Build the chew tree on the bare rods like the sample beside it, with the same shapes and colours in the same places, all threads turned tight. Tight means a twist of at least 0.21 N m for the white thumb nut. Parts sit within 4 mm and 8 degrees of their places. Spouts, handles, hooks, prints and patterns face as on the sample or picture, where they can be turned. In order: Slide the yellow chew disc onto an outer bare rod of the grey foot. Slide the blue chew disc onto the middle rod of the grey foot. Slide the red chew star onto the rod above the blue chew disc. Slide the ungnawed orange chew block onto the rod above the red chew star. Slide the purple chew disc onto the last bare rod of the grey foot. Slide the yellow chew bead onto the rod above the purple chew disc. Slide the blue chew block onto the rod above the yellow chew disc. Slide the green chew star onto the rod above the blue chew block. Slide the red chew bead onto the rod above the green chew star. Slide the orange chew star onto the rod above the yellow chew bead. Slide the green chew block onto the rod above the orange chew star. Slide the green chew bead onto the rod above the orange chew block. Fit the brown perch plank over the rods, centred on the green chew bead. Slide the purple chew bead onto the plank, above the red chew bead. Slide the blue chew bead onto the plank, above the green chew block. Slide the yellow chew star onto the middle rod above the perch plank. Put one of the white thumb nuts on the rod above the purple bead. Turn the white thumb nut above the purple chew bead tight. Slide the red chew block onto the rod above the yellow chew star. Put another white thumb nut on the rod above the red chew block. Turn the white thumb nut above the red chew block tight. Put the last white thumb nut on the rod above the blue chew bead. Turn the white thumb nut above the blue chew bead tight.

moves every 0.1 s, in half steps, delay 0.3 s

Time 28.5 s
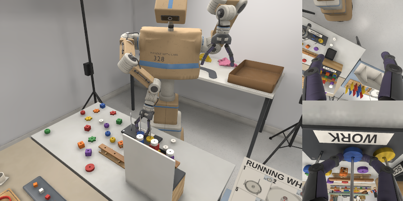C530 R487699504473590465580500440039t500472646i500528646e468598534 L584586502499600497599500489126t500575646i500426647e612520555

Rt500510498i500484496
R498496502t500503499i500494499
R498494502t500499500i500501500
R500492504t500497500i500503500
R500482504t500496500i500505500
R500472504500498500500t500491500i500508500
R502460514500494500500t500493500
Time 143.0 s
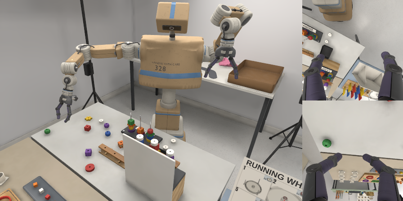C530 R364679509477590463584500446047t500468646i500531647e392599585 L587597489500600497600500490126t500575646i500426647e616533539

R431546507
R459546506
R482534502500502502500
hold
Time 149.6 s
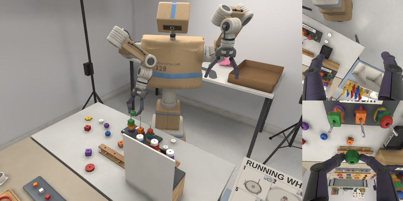C530 R482659502473589464580500440028t500476645i500521646e465558528 L588597489500600497600500490126t500575646i500426647e616533539

hold
hold
R500498504
hold
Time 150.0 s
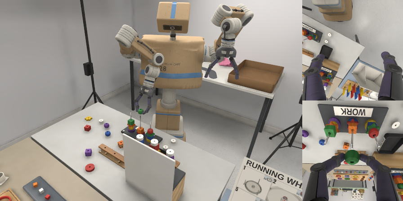C530 R487659504474590465580500440028t500476645i500521646e468559527 L588597489500600497600500490126t500575646i500426647e616533539

R500504502
R498518500
R498530500
R498538502
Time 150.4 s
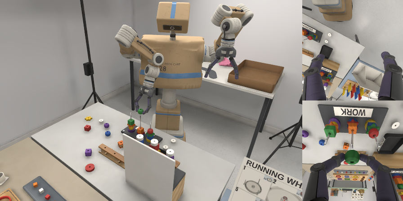C530 R487659504474590465580500440028t500476645i500521646e468559527 L588597489500600497600500490126t500575646i500426647e616533539

R500552502
R500572502
R500580502
R500574504e522562484
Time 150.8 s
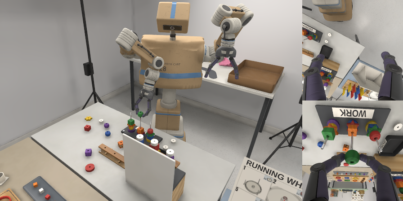C530 R487666504474590465580500440028t500476645i500521646e470566524 L588597489500600497600500490126t500575646i500426647e616533539

R500554504e513548489
R500532504e503538492
R500514502e493526493
Re496512498
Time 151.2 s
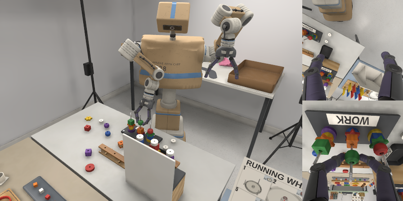C530 R487682504474590465580500440028t500476645i500521646e474578520 L588597489500600497600500490126t500575646i500426647e616533539

R500500502
hold
hold
hold
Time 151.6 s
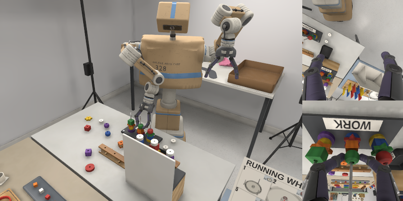C530 R487685504474590465580500440028t500476645i500521646e474581519 L588597489500600497600500490126t500575646i500426647e616533539

R500496502t500507498i500491497
R500494502t500502499i500497499
Rt500499500i500501500
R500492502t500497500i500503500
R498482502t500495500i500506500
R498470502t500493500i500508500
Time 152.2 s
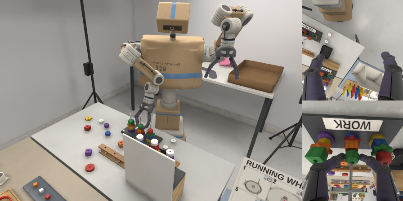C530 R487685504474590465580500440030t500475646i500522646e473581519 L588597489500600497600500490126t500575646i500426647e616533539

R496452502500496500500t500496500
R494436497500490500500
R484424482502478498500
R473424467504470498500
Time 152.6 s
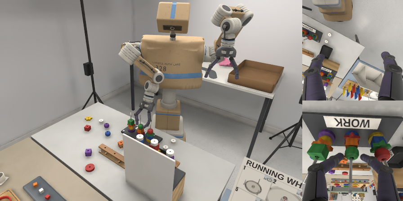C530 R487682503474590465580500440040t500470646i500527646e473579520 L588597489500600497600500490126t500575646i500426647e616533539

R462446458504464498500
R461472453504462498500e409482518
R463494456504462498500e418500515
R468502460504462498500
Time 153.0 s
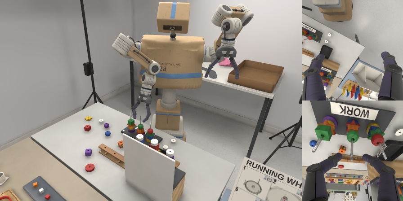C530 R484666498481591463589500455046t500468646i500531646e457565524 L588597489499600497600500490126t500575646i500426647e616533539

R473508467504462498500e430528511
R473510467504460500500e428538510
R475510469504460500500e436538511
R475510471502462500500e444534514
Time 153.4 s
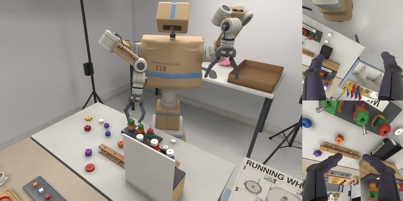C530 R477666489492592462598500480046t500468646i500531646e441567528 L588597489500600497600500490126t500575646i500426647e616533539

R477510471502462500500e452536513
R477512471504460500500
R477510471504460500500
R477510471504462500500
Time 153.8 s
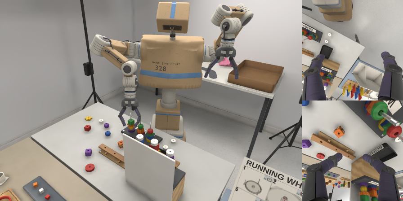C530 R472668483502593464600500507046t500468646i500531646e429574530 L588597489500600497600500490126t500575646i500426647e616533539

R477512471504462502500e490526499
R477514469504462502500e494530495
R475516469504462502500e505524490
R473516467504460502500e516520486
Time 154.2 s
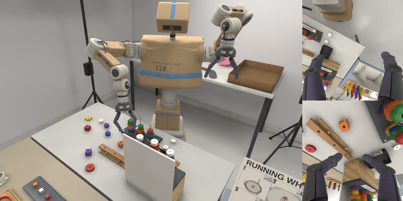C530 R468671477511594469595500531046t500468646i500531646e426577532 L588597489500600497600500490126t500575646i500426647e616533539

R472522465502462504500e522530480
R470530463502462504500e527540477
R464546458502462504500e539554470
R462558458502466502500e554566468
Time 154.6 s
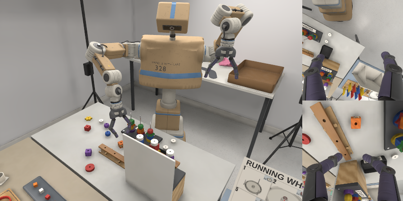C530 R463675471517596476583499555046t500468646i500531646e426582530 L588597489500600497600500490126t500575646i500426647e616533539

R471562467502474502500e559570472
R484550482500482504500e548558481
R494530495e529538489
R498508500
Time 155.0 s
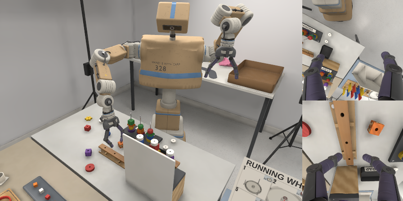C530 R455686461521596484564499576046t500468646i500531646e436595524 L588597489500600497600500490126t500575646i500426647e616533539

R502498502498500500500
hold
hold
R500506504t500503500i500495500
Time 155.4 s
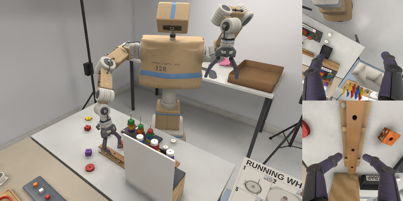C530 R453692459521597485560500580046t500468646i500531646e439599523 L588597489500600497600500490126t500575646i500426647e616533539

R500516504t500499500i500500501
R501522506t500504499i500495499
R502522504t500500501i500501500
R500518504
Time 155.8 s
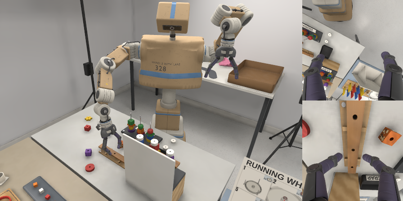C530 R453693459521597485560500580043t500470646i500529646e439601523 L588597489500600497600500490126t500575646i500426647e616533539

R500514504t500499501
R502506504
hold
hold
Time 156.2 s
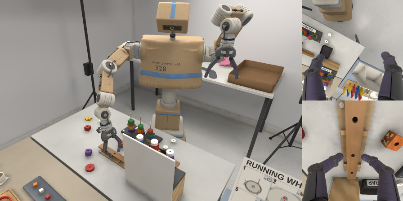C530 R453698459521597485560500580042t500470646i500529646e441604522 L588597489500600497600500490126t500575646i500426647e616533539

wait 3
R499496506
hold
R499496506
hold
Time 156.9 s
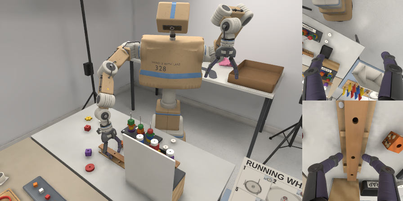C530 R453699459521597484560500580043t500470646i500529646e441605522 L588597489500600497600500490126t500575646i500426647e616533539

hold
Rt500507499i500495500
Rt500503499i500497500
Rt500512497i500484496
Rt500504500i500496500
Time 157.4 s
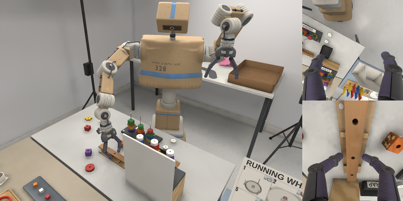C530 R453699460521597484560500580041t500471646i500528646e441605522 L588597489500600497600500490126t500575646i500426647e616533539

Rt500503501i500497501
Rt500505499i500491498
Rt500516494i500475490
Rt500525488i500463480
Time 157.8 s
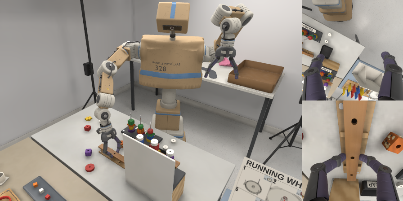C530 R453699460521597484560500580027t500478646i500522646e441605522 L588597489500600497600500490126t500575646i500426647e616533539

R501492506
R505470509t500527487i500463480
R508442515t500526488
R517420528
R528412541
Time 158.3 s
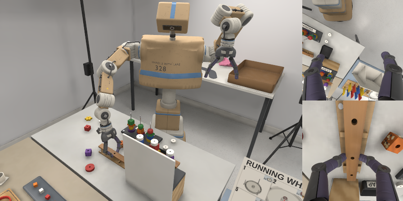C530 R453698460521597485560500580023t500480645i500520645e440605523 L588597489500600497600500490126t500575646i500426647e616533539

R536412554
R544416561
R549422568
R551430570e480454522
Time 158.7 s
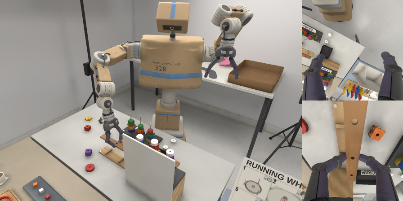C530 R457683465521596484560501580023t500480645i500520645e431593526 L588597489500600497600500490126t500575646i500426647e616533539

R551434572e488454519
R550436574
R554438574
R556446576
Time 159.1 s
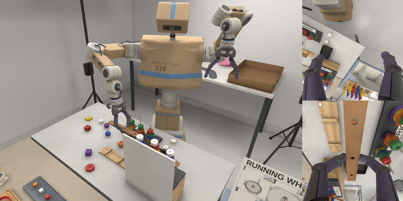C530 R468666480520596483560501580023t500480645i500520645e423580533 L588597489500600497600500490126t500575646i500426647e616533539

R560464581
R558486579
R546512559
R528528539
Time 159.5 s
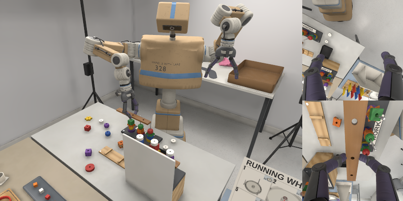C530 R478656493520596483560501580023t500480645i500520645e421574536 L588597489500600497600500490126t500575646i500426647e616533539

R514524520
hold
hold
hold
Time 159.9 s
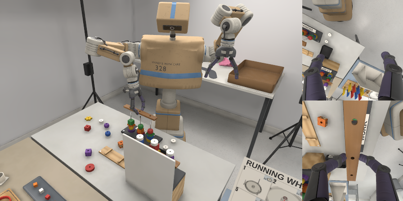C530 R486660504521597484560500580023t500480645i500520645e424575533 L588597489500600497600500490126t500575646i500426647e616533539

hold
hold
R500498500
hold
hold
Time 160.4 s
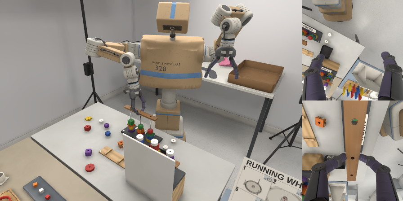C530 R486660504521597484560500580023t500480645i500520645e424575533 L588597489500600497600500490126t500575646i500426647e616533539

hold
R502512502
R500528504
R500536504
R500538502
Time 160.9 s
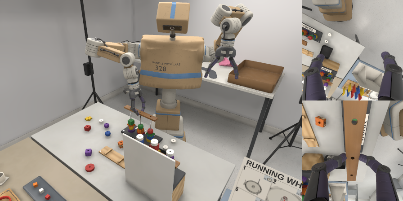C530 R486660504521597484560500580023t500480645i500520645e424576533 L588597489500600497600500490126t500575646i500426647e616533539

R502554502e509530487
R500568502e507542487
R500556502
R500536502
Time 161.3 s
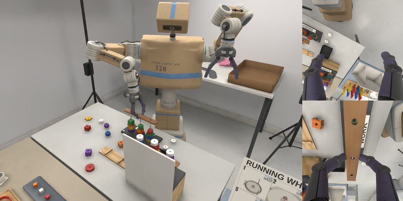C530 R486669504521597485560500580023t500480645i500520645e425582531 L588597489500600497600500490126t500575646i500426647e616533539

R500514504
hold
hold
hold
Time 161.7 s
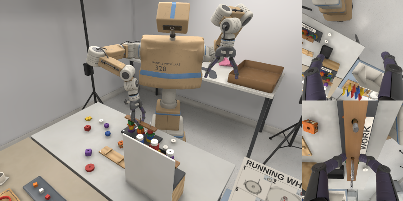C530 R486679504521597485560500580023t500480645i500520645e425588530 L588597489500600497600500490126t500575646i500426647e616533539

Rt500513495i500480492
R502494500t500499500i500499500
Rt500498500i500502500
R500490502t500496500i500504500
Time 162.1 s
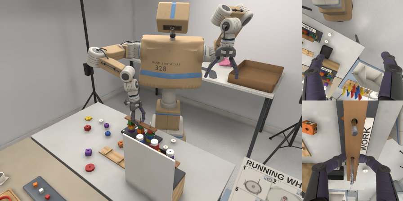C530 R486680504521597484560500580024t500479645i500520645e425588530 L588597489500600497600500490126t500575646i500426647e616533539

R500482502t500492500i500509500
R498472504t500491500i500510500
R489458513500502502500t500494501i500507501
R475448523502506502500
